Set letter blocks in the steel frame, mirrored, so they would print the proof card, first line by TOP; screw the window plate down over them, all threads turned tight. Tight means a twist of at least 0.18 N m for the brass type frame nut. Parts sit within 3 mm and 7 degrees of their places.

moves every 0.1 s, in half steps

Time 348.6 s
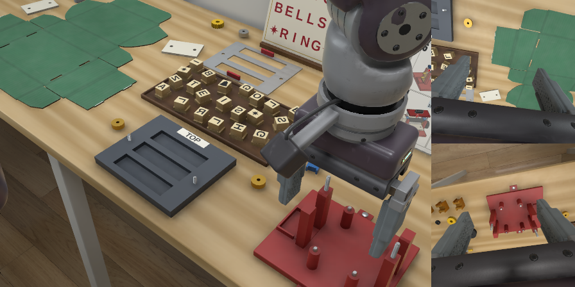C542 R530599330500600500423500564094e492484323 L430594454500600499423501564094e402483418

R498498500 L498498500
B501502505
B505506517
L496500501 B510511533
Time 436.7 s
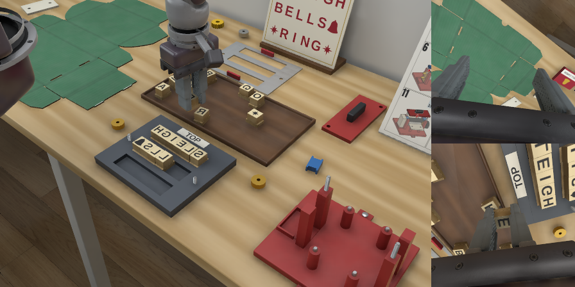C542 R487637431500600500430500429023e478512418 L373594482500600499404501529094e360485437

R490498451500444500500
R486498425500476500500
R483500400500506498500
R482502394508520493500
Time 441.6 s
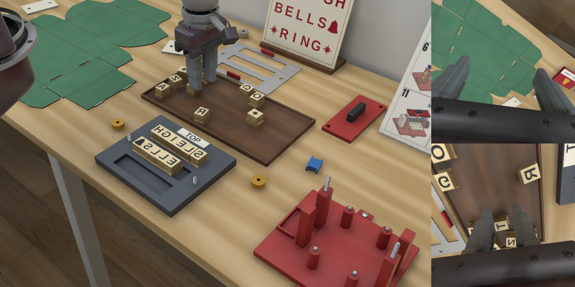C542 R492639456500600499430499429030e475522425 L373594482500600499404501529094e360484437

R515500579502526500500
R512500556502514500500
R508508530502506498500
R502516511
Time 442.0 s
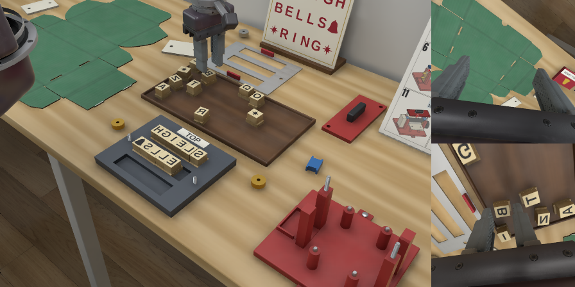C542 R495640469500600499421500438030e473531428 L373594482500600499404501529094e360484437

R498512500
hold
hold
hold
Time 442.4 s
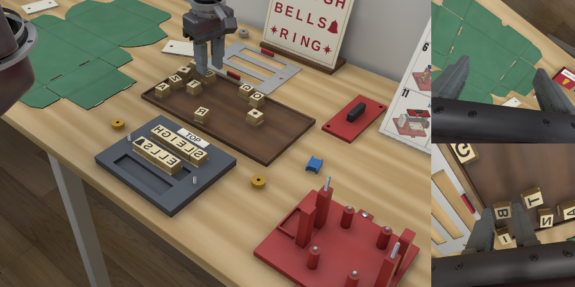C542 R494642469500600500421500438030e473532428 L373594482500600499404501529094e360484437

hold
R502510498
R502522498
R500526498
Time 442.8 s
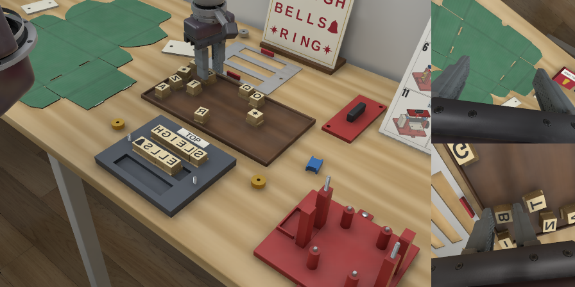C542 R495645469500600500421500438030e474535428 L373594482500600499404501529094e360484437

R500522500
R498512500
R498504498500500500470
hold
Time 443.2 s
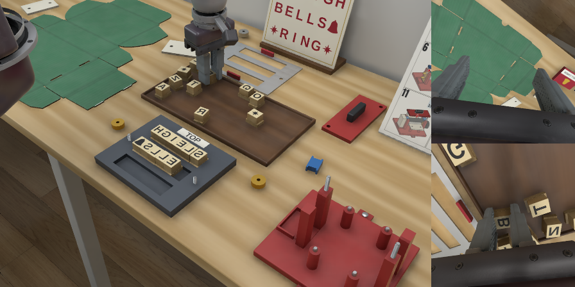C542 R495648469500600500421500438023e474539428 L373594482500600499404501529094e360484437

hold
hold
R498496498
R498484498
R498470498
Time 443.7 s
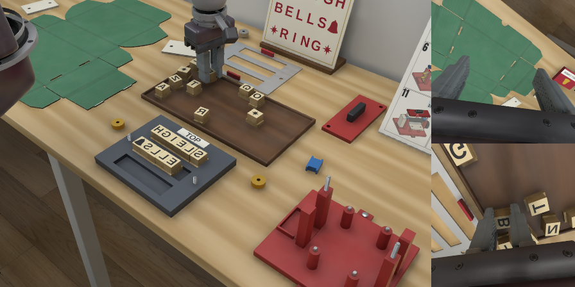C542 R495646469500600500421500438023e474537428 L373594482500600499404501529094e360484437

R497462493
R498462483500498500500
R495468458500490500500
R490476432500478500500
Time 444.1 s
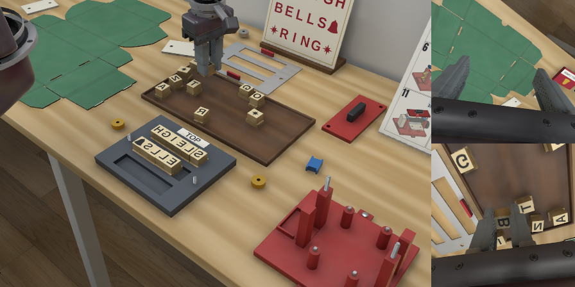C542 R494639463500600501425501434023e474528427 L373594482500600499404501529094e360484437

R486484407500468502500
R485488390498460502500
R483492382498456500500
R482494379498460500500
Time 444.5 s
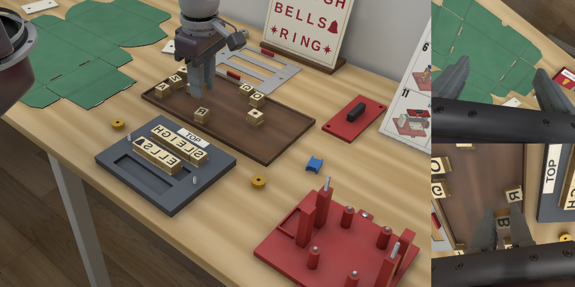C542 R491637439500600501448501415023e477516419 L373594482500600499404501529094e360484437

R482496377498476500500
R484498378
R483500380500508500500e540488460 Le500504502
R483502382502522498500e545496455
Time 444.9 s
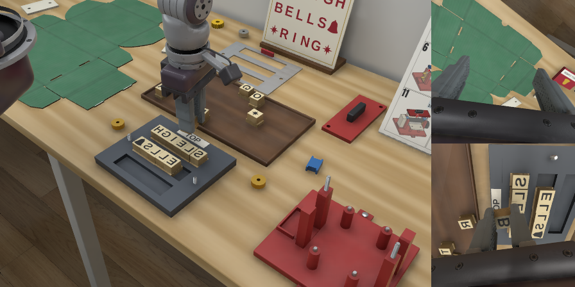C542 R488637413500600501450501414023e484511410 L373594482500600499404501529094e360485437

R488502397508526493500e540504447 Le502502502
R488502413513526488500
R491506437512520490500
R494510460508514493500
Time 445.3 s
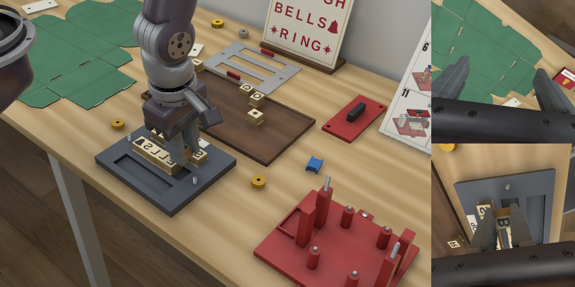C542 R487639396507599509436512424023e492513398 L373594482500600499404501529094e360485437

R496518481
R497524493500502498500
R498516500
hold
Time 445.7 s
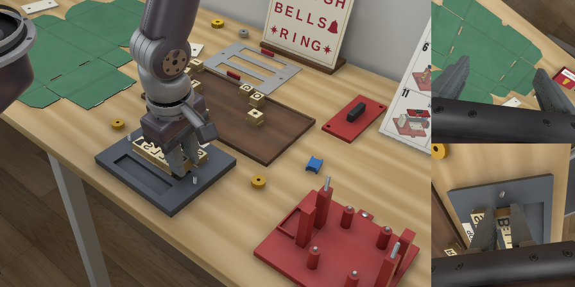C542 R486643395509599510435513425023e494518397 L373594482500600499404501529094e360485437

R498498498
hold
R498500500
R496506501
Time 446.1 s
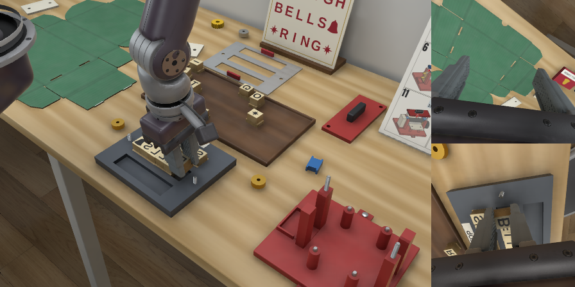C542 R486643395509599510435513425023e494518397 L373594482500600499404501529094e360485437

R493512503
R495512503
R496510501
R495506497500500502500
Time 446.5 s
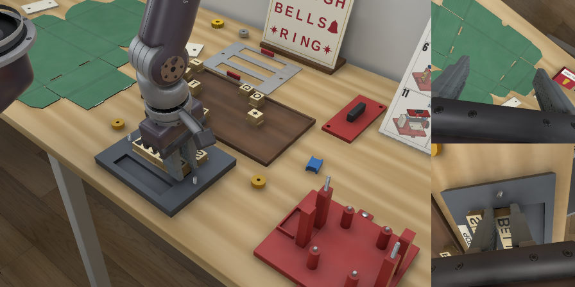C542 R485646395508599509435513425023e494521399 L373594482500600499404501529094e360485437

R497502497497500503500
R498500498492500507500
R500502500490500510500
R500504500490500510500
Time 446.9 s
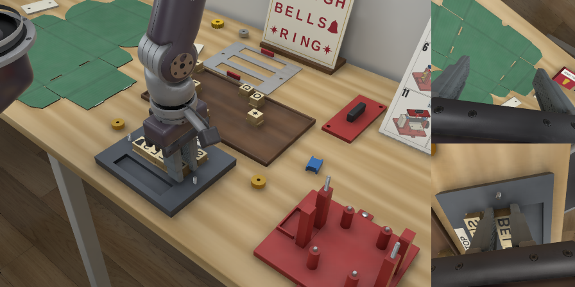C542 R485647395503600504434504425023e494521400 L373594482500600499404501529094e360485437

R500506500492500508500
R500504500495500503500
R498502500
hold
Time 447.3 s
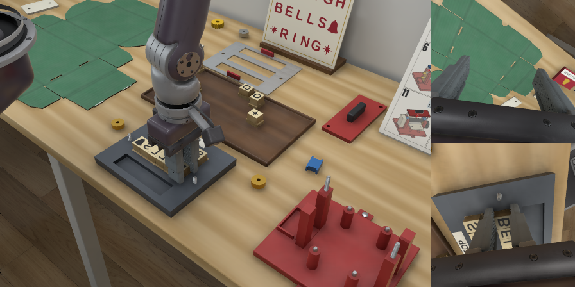C542 R485648396500600500434500425023e494522401 L373594482500600499404501529094e360485437

hold
hold
R500498498500500500510
R500498498500500500507
hold
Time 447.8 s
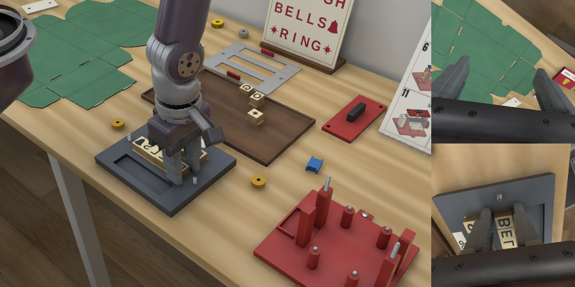C542 R486648396500600500434500425030e494522401 L373594482500600499404501529094e360485437

hold
R498492500
R498478500
R503468505500498500500
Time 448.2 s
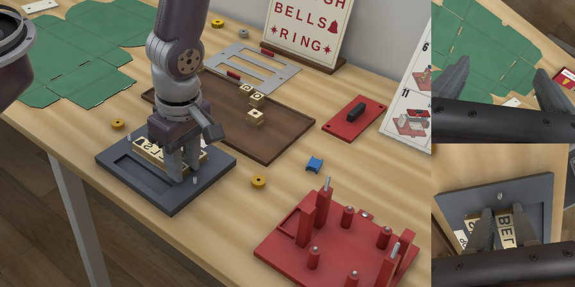C542 R486646396500600500434501425030e493520401 L373594482500600499404501529094e360485437

R511466515
R527472535500496500500
R549480558500492500500
R562488573500496500500
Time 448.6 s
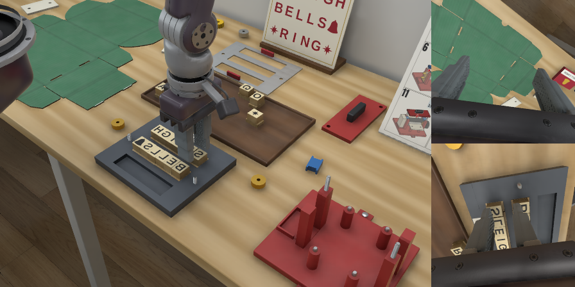C542 R492640404500600500437500422030e491513402 L373594482500600499404501529094e360485437

R564494580500506500500
R556496570500528500500
R540496550500556500500
R529498535500580498500
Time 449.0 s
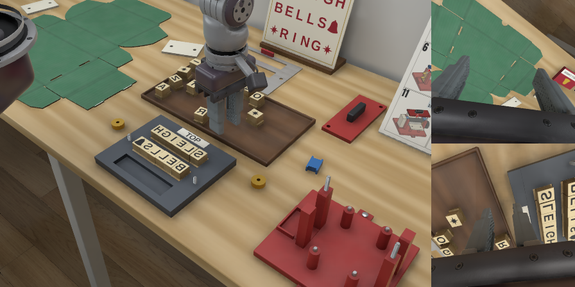C542 R504639419500600500422499438030e491514407 L373594482500600499404501529094e360485437

R524498530500594498500
R524498530500600500500
R524498530500602500500
R522498529500600498500
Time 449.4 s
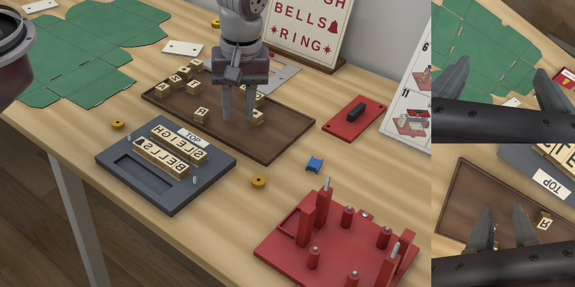C542 R510639426500600500400500508030e492517408 L373594482500600499404501529094e360485437

R522498529500596498500
R523498528500582500500
R523498528500562500500
R518504522500538498500
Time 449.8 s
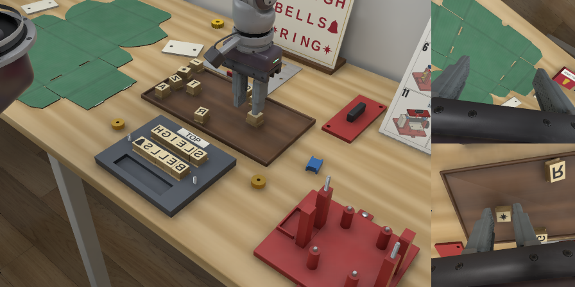C542 R515639432499600499423500564030e492520410 L373594482500600499404501529094e360485437

R510512512502516498500
R502514502
R500506500
hold
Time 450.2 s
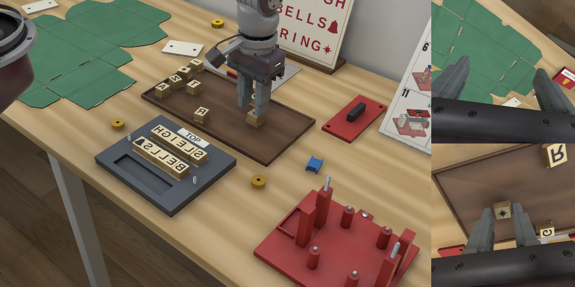C542 R516642434500600500428500569030e492523411 L373594482500600499404501529094e360485437

hold
hold
hold
R498510498498498500500
R501524496
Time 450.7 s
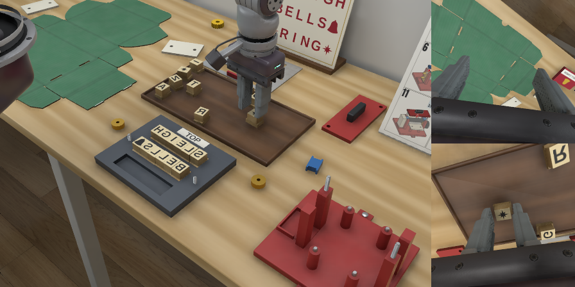C542 R516643434500600499427500568030e492524411 L373594482500600499404501529094e360485437

R501528496
R498524498
R498512498
R498502498500500500470
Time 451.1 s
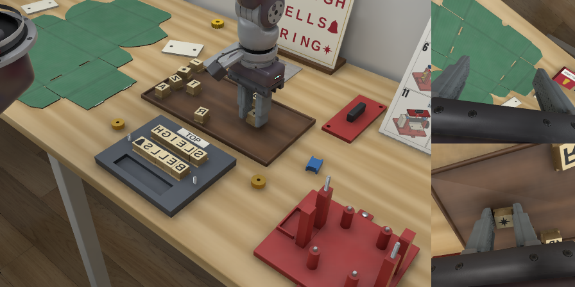C542 R517648434500600499427500568028e493529411 L373594482500600499404501529094e360485437

hold
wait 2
R498496500
R498484500
R496470499
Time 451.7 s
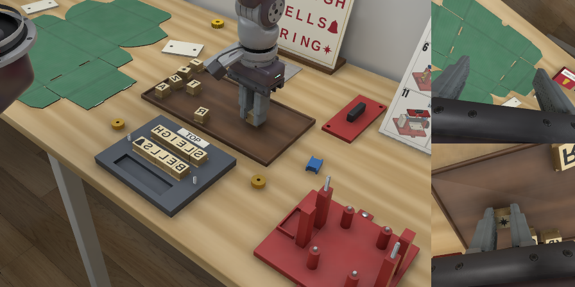C542 R517647434500600499427500568023e493528411 L373594482500600499404501529094e360485437

R491462496502496500500
R482460490502490500500
R465468480500468500500
R447478470500444500500
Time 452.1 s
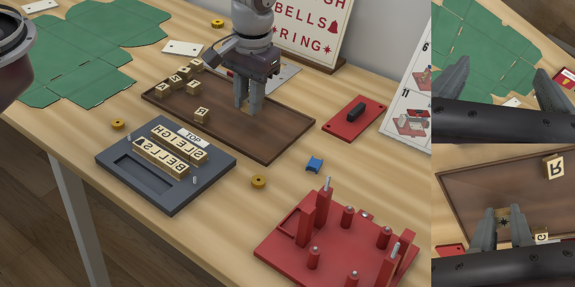C542 R513639432500600500419500559023e491519410 L373594482500600499404501529094e360485437

R434486463500424500500
R423490458500414500500
R414492452500426502500
R405492446500446502500
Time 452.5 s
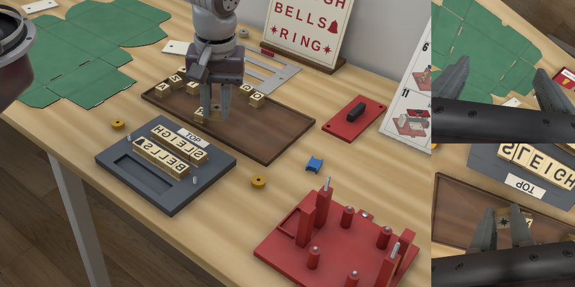C542 R496637423500600501400500505023e486512410 L373594482500600499404501529094e360485437

R398494443500462500500
R394498442500468500500
R405500448500452498500
R420500456503432497500
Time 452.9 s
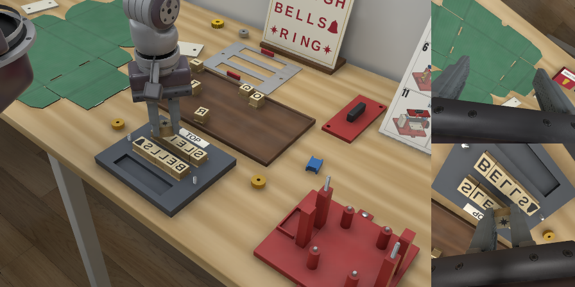C542 R475637411502600501404502473023e476510413 L373594482500600499404501529094e360485437

R434500463506424493500
R447502470508426490500
R457504474508446490500e471528522 Le500502500
R465508480506468491500
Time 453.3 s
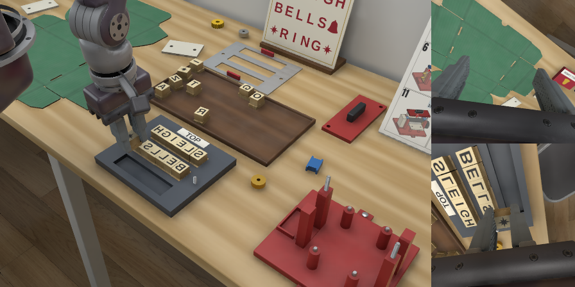C542 R462638404507599508430510429023e468515417 L373594482500600499404501529094e360485437

R482518490503486497500
R495524497
R500516498500500500500
hold
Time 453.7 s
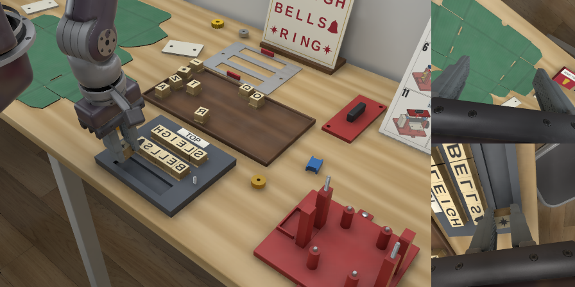C542 R460642403508599509435512425023e467520419 L373594482500600499404501529094e360485437

hold
hold
R495508503500500498500
R492516507
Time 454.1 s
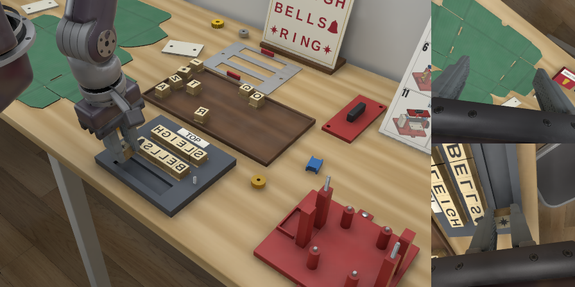C542 R460643403509599509435513425023e466521420 L373594482500600499404501529094e360485437

R495516503
R498512502
R497506497
R497502495498502502500
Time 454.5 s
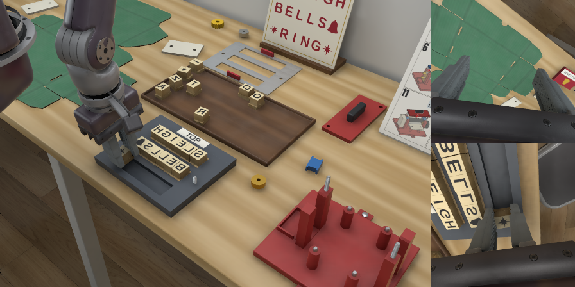C542 R459646404509599509435513425023e464525421 L373594482500600499404501529094e360485437

R498502498492502507500
R500504500488500510500
R500506502490500510500
R500506502492500508500
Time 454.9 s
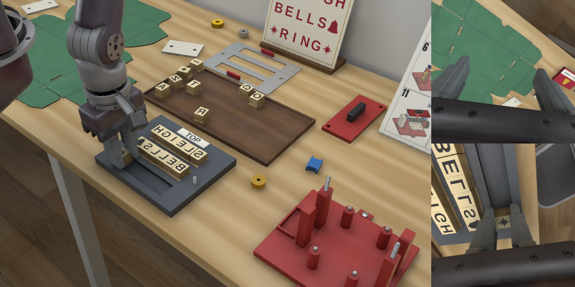C542 R459647404503600502434504425023e466524421 L373594482500600499404501529094e360485437

R500504500
R498502500
hold
hold
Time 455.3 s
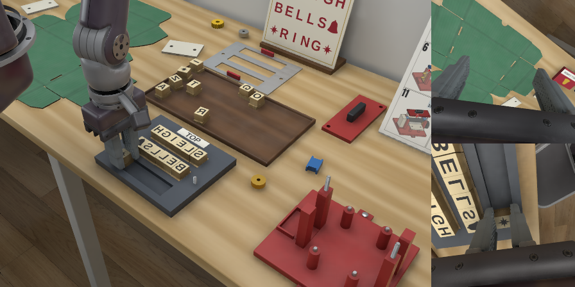C542 R459648404501600500434501425023e467524421 L373594482500600499404501529094e360485437

hold
R500500500500500500510
R500500500500500500507
hold
R498498498
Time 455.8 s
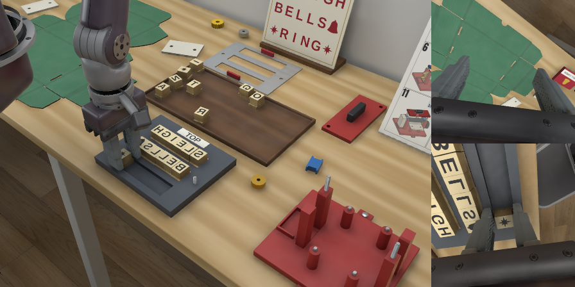C542 R459648404501600500434501424030e467524421 L373594482500600499404501529094e360485437

R498490498
R498476498
R505468503500502500500
R515470514500504500500
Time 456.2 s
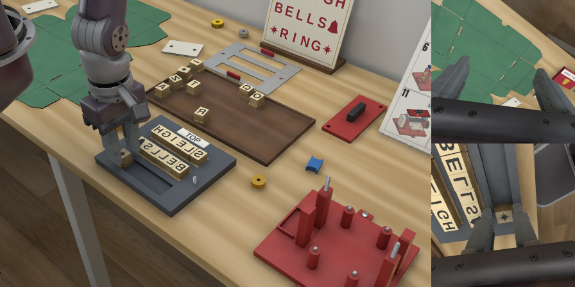C542 R459644405501600500434501425030e467519420 L373594482500600499404501529094e360485437

R532476532500508502500
R554484553500512502500
R575488570500512502500
R585492580500512502500
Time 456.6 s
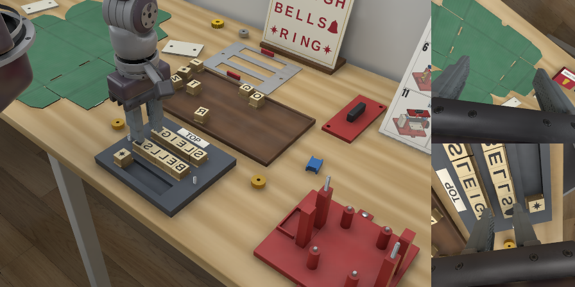C542 R470640416500600500429500430030e472513418 L373594482500600499404501529094e360485437

R588496583500520500500
R586498582500532498500
R577498576502552498500
R571498567500578498500
